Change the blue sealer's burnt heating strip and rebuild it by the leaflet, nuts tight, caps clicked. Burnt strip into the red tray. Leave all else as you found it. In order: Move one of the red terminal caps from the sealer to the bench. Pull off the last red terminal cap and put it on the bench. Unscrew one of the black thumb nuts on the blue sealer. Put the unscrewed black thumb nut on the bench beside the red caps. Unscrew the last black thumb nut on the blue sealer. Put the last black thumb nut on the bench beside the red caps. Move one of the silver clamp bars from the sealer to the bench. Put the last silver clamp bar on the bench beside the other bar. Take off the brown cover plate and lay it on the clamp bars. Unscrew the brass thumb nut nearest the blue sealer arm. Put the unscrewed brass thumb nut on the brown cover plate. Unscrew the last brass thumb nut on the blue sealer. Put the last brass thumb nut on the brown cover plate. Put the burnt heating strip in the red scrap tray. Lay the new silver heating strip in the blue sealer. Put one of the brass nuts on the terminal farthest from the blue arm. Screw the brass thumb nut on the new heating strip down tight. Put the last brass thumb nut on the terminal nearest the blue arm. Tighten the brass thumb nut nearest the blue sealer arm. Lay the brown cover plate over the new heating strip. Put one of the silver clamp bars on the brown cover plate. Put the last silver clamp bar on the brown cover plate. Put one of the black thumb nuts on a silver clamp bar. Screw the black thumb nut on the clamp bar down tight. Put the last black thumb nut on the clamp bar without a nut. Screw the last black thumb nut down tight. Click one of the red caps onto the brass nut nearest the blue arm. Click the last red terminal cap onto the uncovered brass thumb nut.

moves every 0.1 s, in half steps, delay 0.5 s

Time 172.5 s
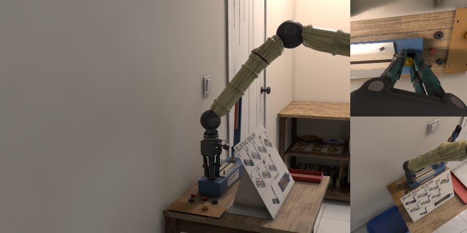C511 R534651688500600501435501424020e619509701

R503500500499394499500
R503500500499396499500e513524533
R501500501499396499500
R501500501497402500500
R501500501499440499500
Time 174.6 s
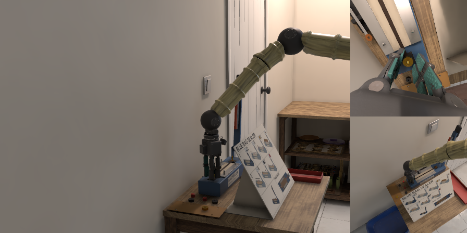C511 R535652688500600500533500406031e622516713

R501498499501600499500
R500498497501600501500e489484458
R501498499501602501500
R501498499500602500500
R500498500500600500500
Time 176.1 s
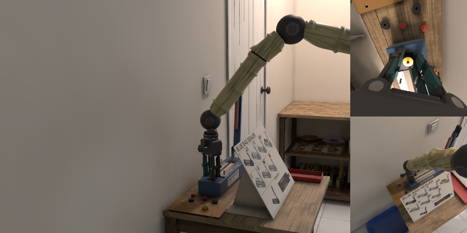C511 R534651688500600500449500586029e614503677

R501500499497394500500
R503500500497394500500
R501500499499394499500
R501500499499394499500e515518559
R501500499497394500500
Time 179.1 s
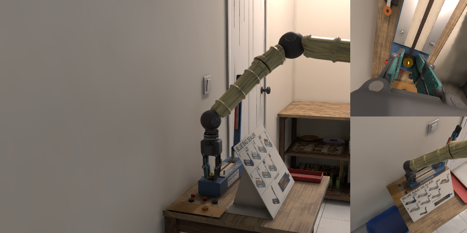C511 R535651688500600500589500455031e625520719

R501498499501602499500
R501498499501602499500e489482467
R500496500500600500500
R501498499501600501500
R501498499503602500500
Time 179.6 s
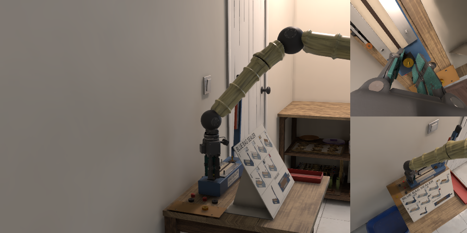C511 R535651688500600500514500401031e622514712

R500498497501602499500e489484455
R499498499500600500500
R500498500500602500500
R500498500501602501500e489488453
R501498499503600500500
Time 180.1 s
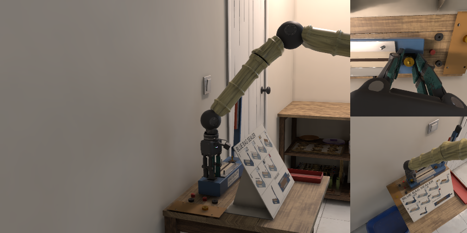C511 R535651688500600500425500433031e619509702

R501498499500600500500
R501498499500600500500
R501498499501596499485e493496454
R500498500503568500500
R500500500501530501500
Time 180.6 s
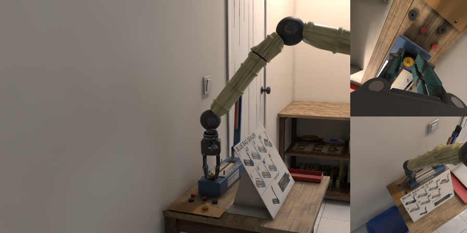C511 R534651688500600500403500526031e616505689

R500500500500472500500
R500500500500422500500
R501500499500402500500
R501500499499396501500e511506557
R501500499497398500500
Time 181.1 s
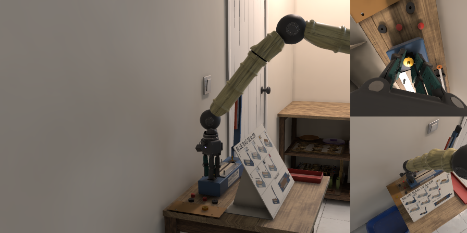C511 R534651688500600500457500590021e614503677

R501500499499400499500
R501500499499400499500e512514553
R501500499499400499500
R501500499497398500500
R501500499497398500500e513522554
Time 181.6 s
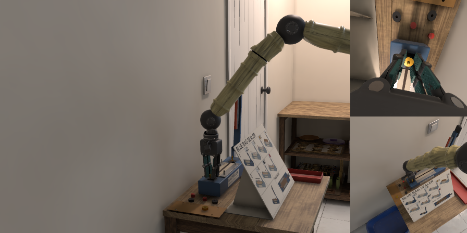C511 R534651688500600501411500546020e615504685

R501500499499400499500
R503500500499400499500
R501500499499400499500e513526543
R501500499500398500500
R503500500497400500500
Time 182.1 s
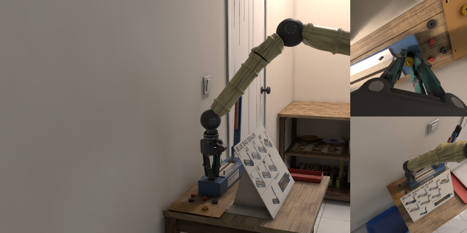C511 R534651688500600500412500452020e618507698

R503500500499400499500e512524535
R503500500500398500500
R501500499499400499500
R501498499499400499500e512524529
R501496499499406501500
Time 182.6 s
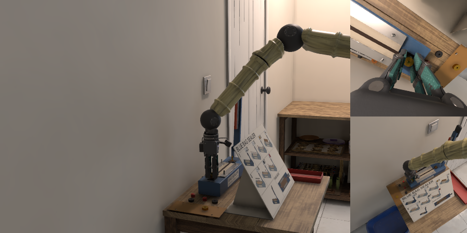C511 R534651688500600501490501400020e622513710

R501496499499442501500
R501496499500482500500
hold
hold
R501482499
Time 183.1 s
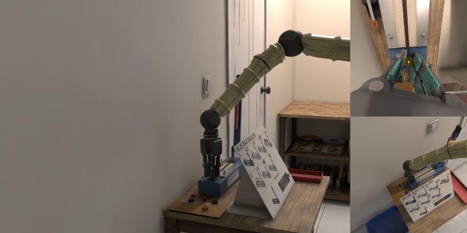C511 R534651688501600500576500435020e625519718

R501468499500502500500
R497462492500510500500
R490468481500522500500
R473478455500546500500e479492460
R459494432501570499500e463504430
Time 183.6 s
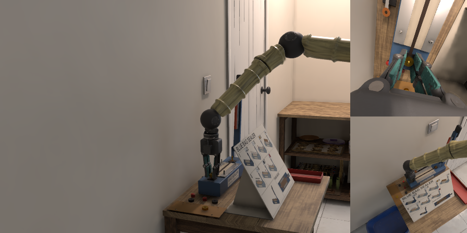C511 R534650688500600500590500457020e625520720

R451520414503586500500
R449542404501596501500
R450556405501596501500
R452562409500594503500e459562389
R457562419500586503500e470570404
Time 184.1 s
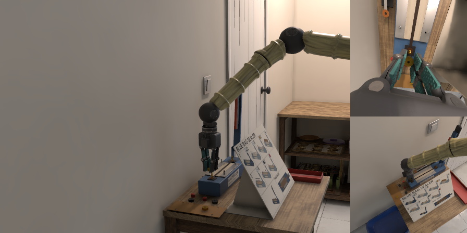C511 R531643683500600499580500440020e624516716

R465556434500574503500
R474544451500556503500
R484532470500540503500
R494526489501522501500
R499520499
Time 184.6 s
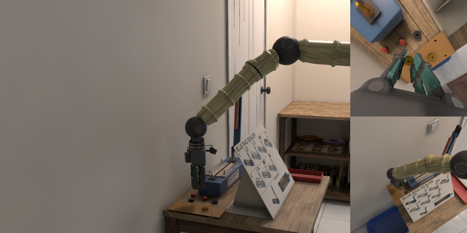C511 R518655658501600500504500400020e611527686

R500512500
hold
R501506501
hold
R500500500
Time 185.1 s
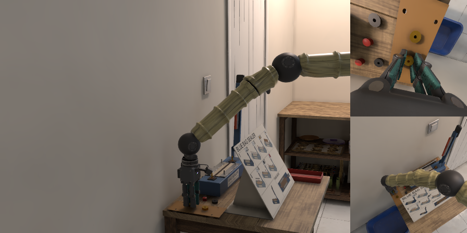C511 R511666646501600500457500410020e608541670

hold
hold
hold
hold
hold
